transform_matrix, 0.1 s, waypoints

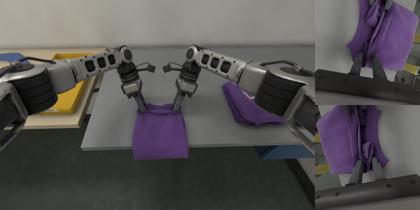R 523 -74 835, -32 29 -90, 95 2 -32, 24. L 520 59 836, -30 -31 -90, -95 -2 32, 25. Base. Head 0 49. Camera 118 0 1302, 66 0 -75, 0 -100 0
right matrix: 0.073 0.946 -0.316 0.523 0.957 0.023 0.289 -0.074 0.281 -0.323 -0.904 0.835; gripper: 0.024
left matrix: 0.117 -0.948 -0.297 0.520 -0.951 -0.021 -0.308 0.059 0.285 0.319 -0.904 0.836; gripper: 0.025
base: 0.000 0.000 0.000
head: 0.001 0.850

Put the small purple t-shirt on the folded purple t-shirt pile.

right matrix: 0.047 0.977 -0.208 0.538 0.957 0.016 0.291 -0.073 0.287 -0.212 -0.934 0.836; gripper: 0.029
left matrix: 0.084 -0.977 -0.196 0.534 -0.951 -0.020 -0.308 0.059 0.297 0.213 -0.931 0.836; gripper: 0.029
head: -0.001 0.849
